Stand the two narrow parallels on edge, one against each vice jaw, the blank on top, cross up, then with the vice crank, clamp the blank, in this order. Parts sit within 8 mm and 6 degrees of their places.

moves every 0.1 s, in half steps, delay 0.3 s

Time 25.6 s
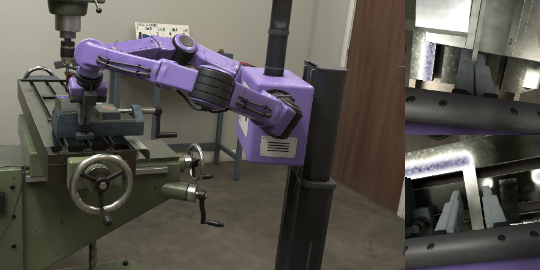C515 R402600639457589482460499592031e491546701 L429589592484591539592500540006e514548536

hold
hold
hold
hold
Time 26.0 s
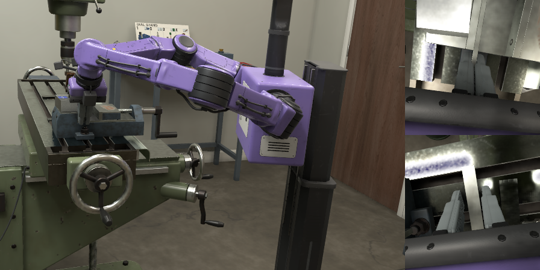C515 R402600639457589482460499592019e491546701 L429589592483591539592500540014e514548536

hold
R500498500 L500498500
R506484503 L503486494
R512466505 L505472488
R523434513 L517458491503494497500
R535408518e527442527 L528448499508486494503
R542394519496502499500e533434533 L540452515515476489500
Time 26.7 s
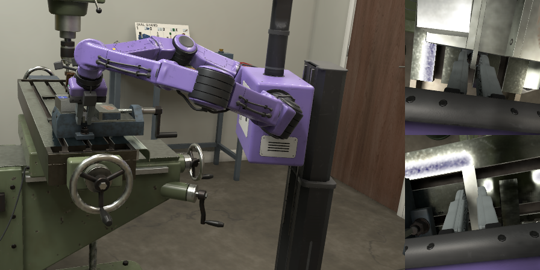C515 R402600639457589482460499592018e491546701 L429589592483590539592500540018e514548536

R547396516493504499500e534438537 L548460531521470486500
R551416506484510496500 L553468540525464482500
R554438495476514494500 L554474544526462480500
R557458485469520493500 L554474547526460480500
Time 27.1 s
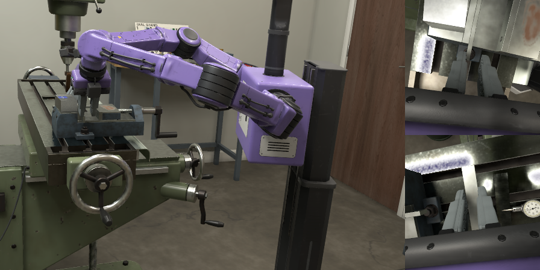C515 R406587641457588481460500592018e494538705 L432582592483590541589496545021e517546534

R557470479461522492500 L554474547526460480503
R561476475459524492500 L554472547528460482500
R560478473459524492500 L553472546528460482500
R561478472459524492500 L553474546528460482500
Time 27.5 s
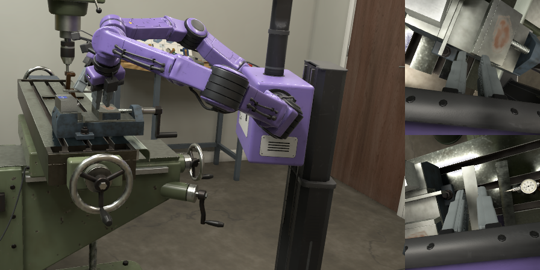C515 R414576641457587475467511594018e499531713 L440577598482585550577481561021e521547529

R561478472457524490500 L553472546526460480500
R560478473456524492500 L553472546527460479500
R560478473456524492500 L553472546527462479503
R558478475457524493500 L553474546528462482500
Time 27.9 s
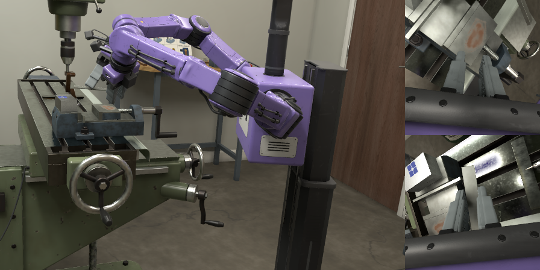C515 R424572637456581461481533592018e502529722 L449573606478579557559464572024e526548525

R558478475459524492500e531482534 L553474543528460482500
R552480479464522492500e531482526 L553474543528460482500
R543482483470518494500 L553472543528460482500
R529488489480512495500 L546476539523466483500
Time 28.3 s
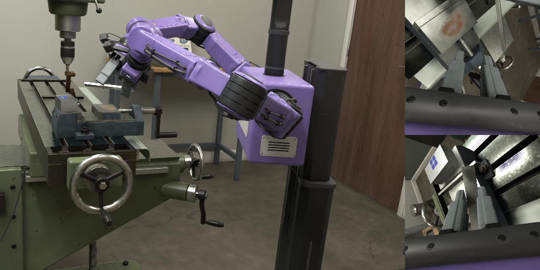C515 R433569633452572449495556583018e506528730 L458568613473573563537447576027e531549522

L535480532519472485500
L524488522512482490500
hold
hold
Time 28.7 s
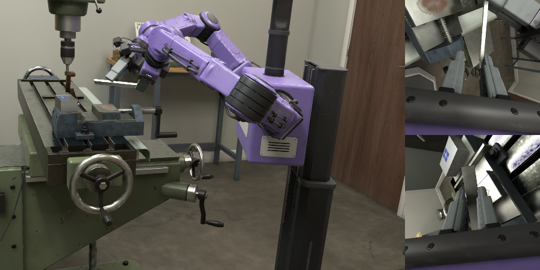C515 R440566629448563442505569572018e511525733 L466564620466566567515434573027e535549520

R500500500
hold
hold
L497506506
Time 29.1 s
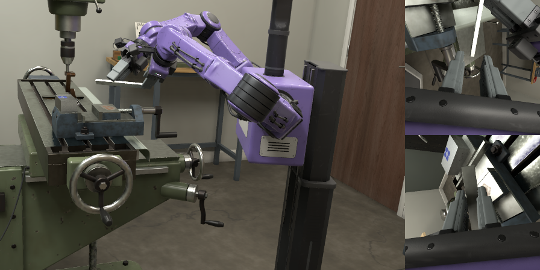C515 R441566629448563442506571570018e511525734 L469563622463564567506429571027e536549520

L495512512500500500497
L488522522
L484528529
L484528529
L487522523
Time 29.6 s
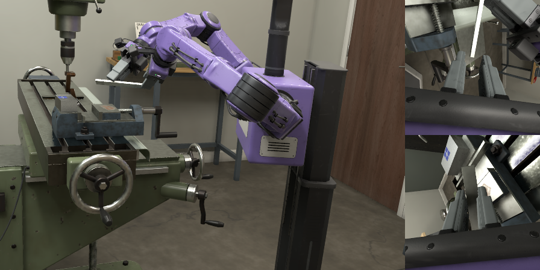C515 R441566629448563442506571571018e511525734 L468564624464564567506429571024e535548520

L492514514
L497506506501500501497
L500502503501500501497
hold
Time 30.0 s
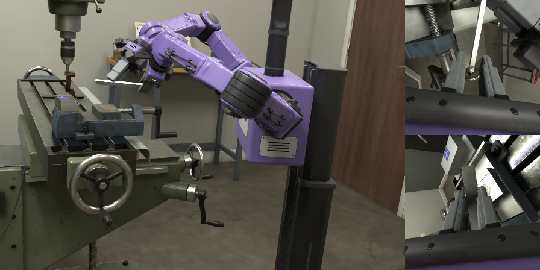C515 R441566629448563442506571571018e511525734 L466568628464564567506429571024e532548522

L500500500
L500500500500500500479
hold
hold
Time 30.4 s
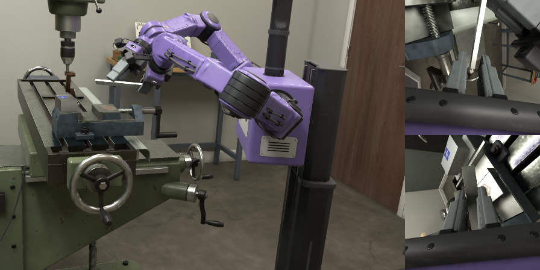C515 R441566629448563442506571571018e511525734 L466569628463564568506429570021e532548522

hold
R500498500500498500516
hold
hold
R501502501500500500500
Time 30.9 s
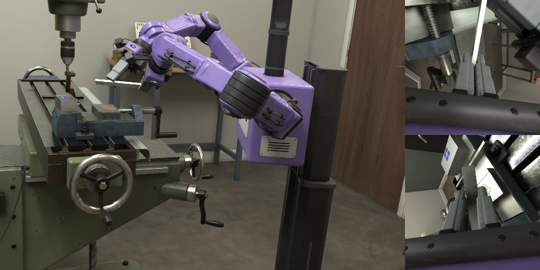C515 R441566629448563442506571571018e511525734 L466569628463564568506429570006e532548522

R503498503 L500498500499502501500
R515486516 L497498494496506504500
R528476531504498501500 L491500489492512506500
R545476552514492505500 L484504479485522511500
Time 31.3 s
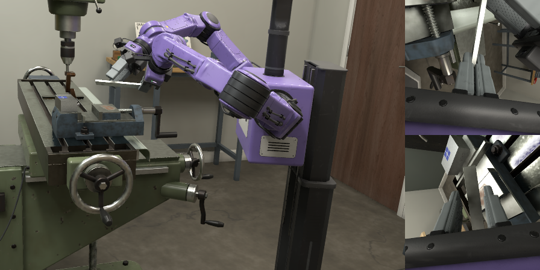C515 R441566629449563441506571571034e511525734 L466569628464564568506429570006e532548522

R555484570526486507500 L478506471481530515500
R561496578536480508500 L473506464477534517500
R564506581541476508500 L470506462477536517500
R570512572544474508500 L469506460475536518500
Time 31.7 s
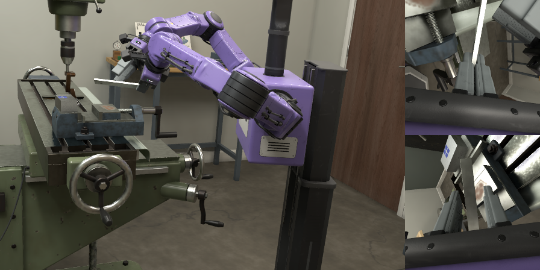C515 R445563635449564443503568573034e514525738 L464569626467566567514433573006e531548522

R576518559544474508500 L469508460475538518500
R585526540546474509500 L470508462475538518500
R593532523546476509500 L471508460475538518500
R599538504546476509500e521476489 L470506459477538519500
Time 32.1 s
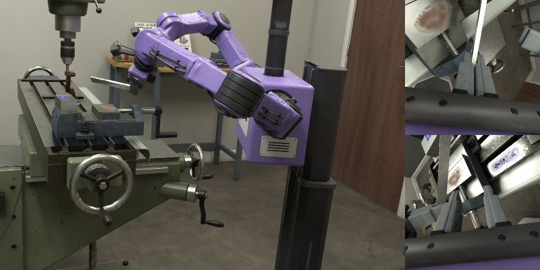C515 R456563647452573452490550586034e522525746 L459570620473572564535445576006e529548524

R604544493546476509500e503480479 L468506457477538519500
R605548483543476510500e492482471 L467506459475538518500
R602554480540476510503 L466508460474536520500
R591562475534480507500 L467508462474536520500
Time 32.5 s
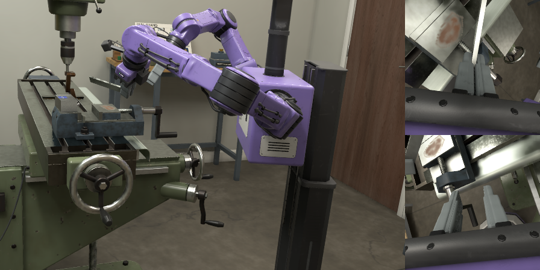C515 R471569650454581464476527593034e528522748 L454572614479578559556460573006e526547526

R578572471526484505505 L469506460474536520500
R561584466517490502500 L470506459475538518500
R547592464 L467506459475538518500
R533588467 L466510460477536517500
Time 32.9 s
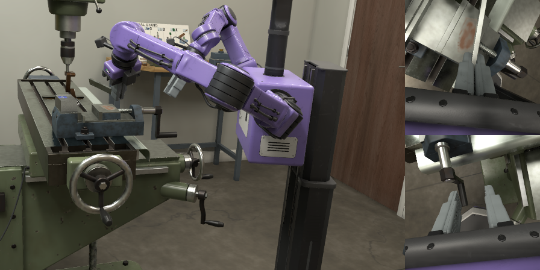C515 R486577647453585477464505593042e527518742 L449573607482584551574477564006e523545529

R523572475 L466512463479534516500
R515544484 L469524469484526515500
R510522493500500500503 L472536474488518510500
L478540483
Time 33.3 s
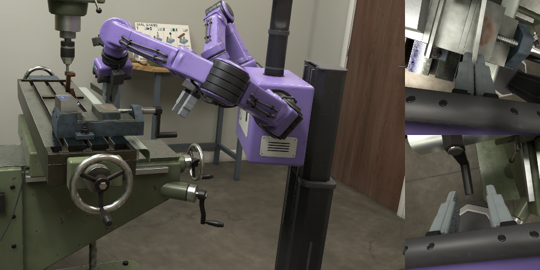C515 R494591641453586480461500592042e523514731 L443574601484589543587492549006e521543532

L483536489
L490524493
hold
hold
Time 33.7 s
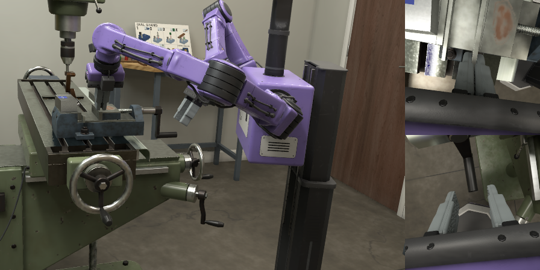C515 R495596639453586480461500592045e521514727 L439580597484591539592500540006e519544533

hold
hold
hold
L501504501
L501512501
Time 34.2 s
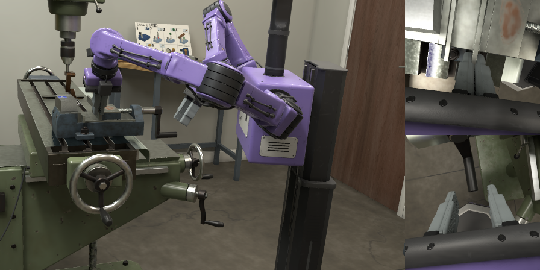C515 R495596639453586480461500592045e521514727 L438582596483591538592500540006e518545533

L501524501
L501532501
L503532503
L504528504
L507518504
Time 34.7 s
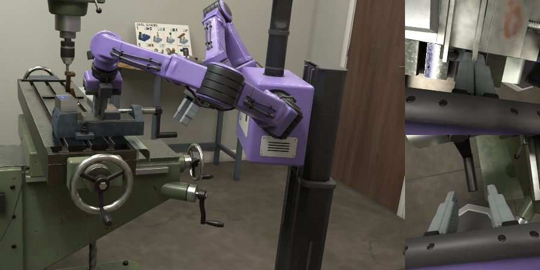C515 R495596639453586480461500592045e521514727 L438585596483591538592500540006e518546532

hold
L504502501
L504500501500500500512
hold
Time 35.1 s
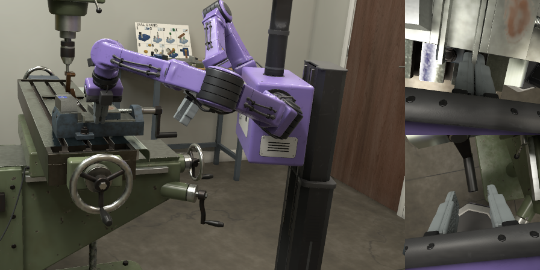C515 R495596639453586480461500592045e521514727 L439589597483591538592500540006e519547531

hold
L500500500
hold
hold
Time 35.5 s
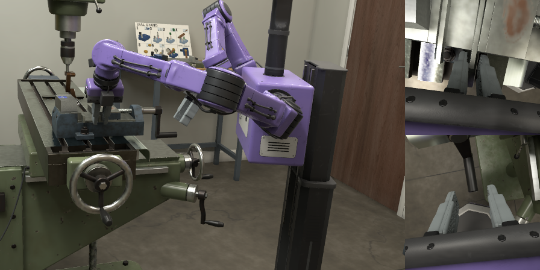C515 R495596639453586480461500592045e521514727 L439589597483591539592500540018e519548531

L500498500
L503484494
L504468490
L493446490
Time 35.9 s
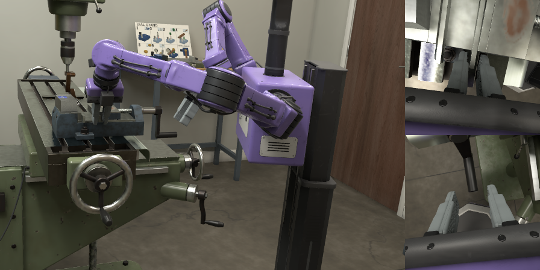C515 R495596639453586480461500592045e521514727 L439589597483591539592500540018e519548531

L474428498
L445414515
L423412530500500500521
L405426535500496500500
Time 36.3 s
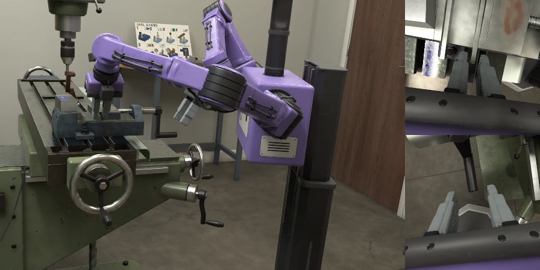C515 R495596639453586480461500592045e521514727 L439584595483591539592500540018e519546531

L401446531500492500537
L412476519500488500500
L428500510501488501500
L455508502500490503500
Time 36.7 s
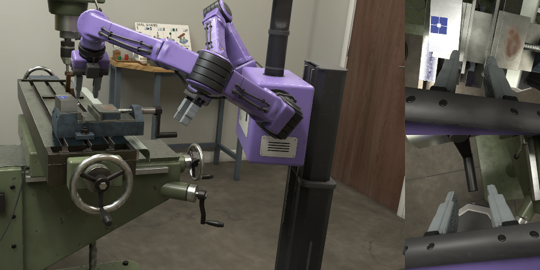C515 R495596639453586480461500592045e521514727 L427571600483591538591500540053e512541543

L474508498
hold
hold
hold
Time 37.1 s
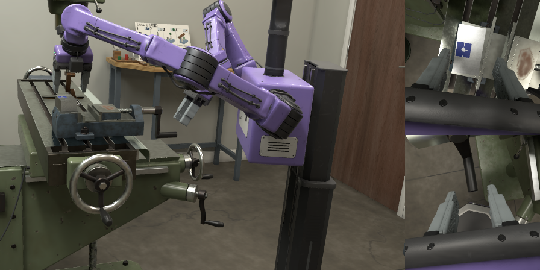C515 R495596639453586480461500592045e521514727 L416569602481591538589499546066e504541556

hold
L497514506
L493528510
L491544516
L488550519
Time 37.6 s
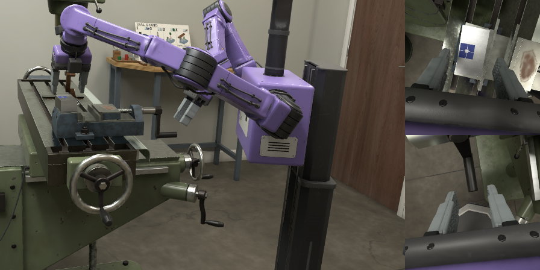C515 R495596639453586480461500592045e521514727 L415570601480591537589500546066e504541557

L489544517
L492532514
hold
L499508504
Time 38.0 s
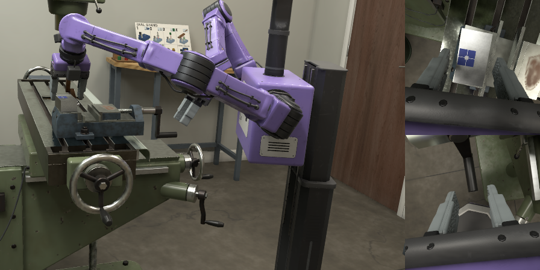C515 R495596639453586480461500592045e521514727 L414576604480591537589500546066e502543557

hold
hold
hold
L500500500500500500460
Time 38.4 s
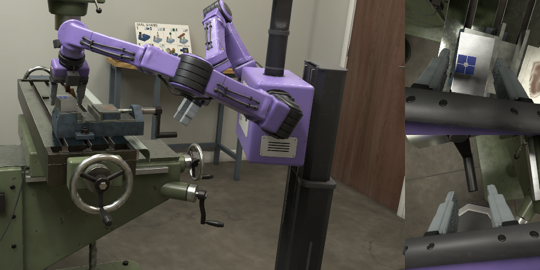C515 R495596639453586480461500592045e521514727 L413579605480591537589500546066e501545557

L500500500500500500460
L500500500500500500460
L500500500500500500490
L500494500500500500490
L500486500500500500490
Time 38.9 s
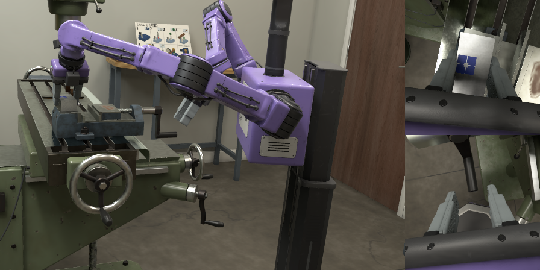C515 R495596639453586480461500592045e521514727 L413579605480591537589500546045e501545557

L506474503500502500500
L517464508
L537466515500506500500
L555476523501508501500
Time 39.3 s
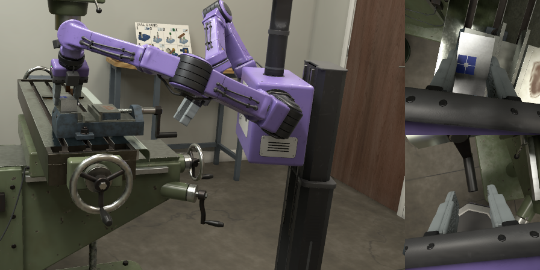C515 R495596639453586480461500592045e521514727 L413579605481591537589500546045e501545558

L566488528501510501500
L566500528500510500500
L553510522
L533518514
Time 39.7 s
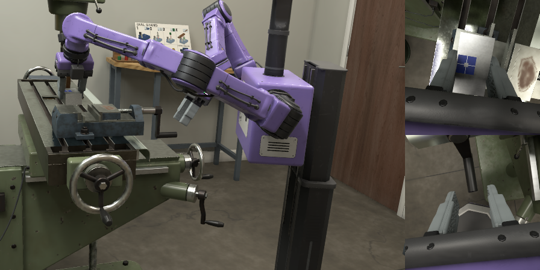C515 R495596639453586480461500592045e521514727 L417575607481591538590500544045e503542556

L516518506501502499500
L506512503
hold
hold
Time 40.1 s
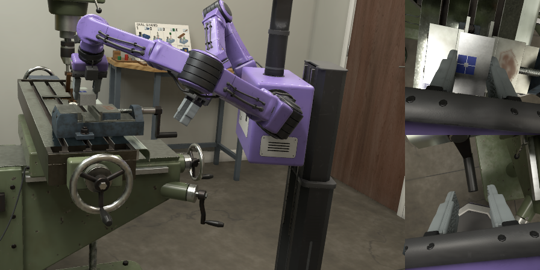C515 R495596639453586480461500592045e521514727 L426576611483591538591500540045e507541549

hold
L501500501
L500504500
L501510499
L501514499
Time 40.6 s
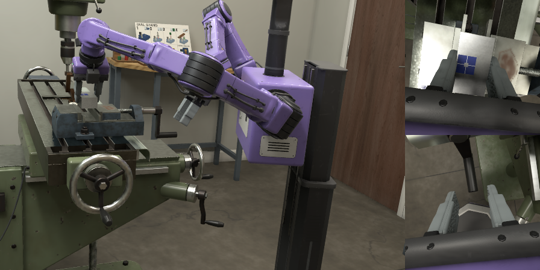C515 R495596639453586480461500592045e521514727 L427578611483591539592500540045e507542548

L501514499
L500510500
hold
R500502500 L501504501500500500519
